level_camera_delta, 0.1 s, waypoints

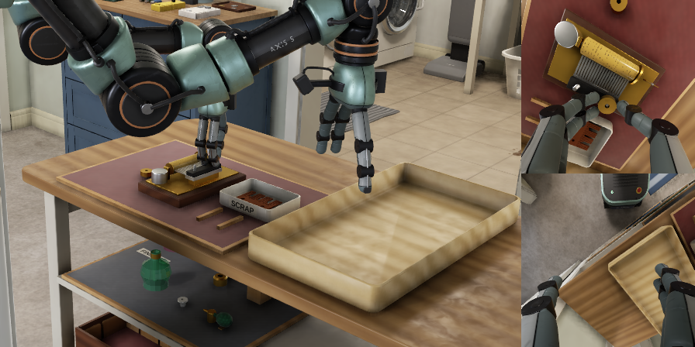R 139 436 1148, 0 100 1, -26 -1 97, 126, tips 0 -75 146, 12 74 147, -12 74 147. L -70 613 1622, -1 100 0, 28 0 96, 24, tips 0 21 146, 12 -20 147, -12 -20 147. Base. Camera 693, 1 37 93, 100 -4 0

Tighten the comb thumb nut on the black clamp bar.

R500500500500499499500 L500501500501469500504t500502500i500498500m500498500 B499501500
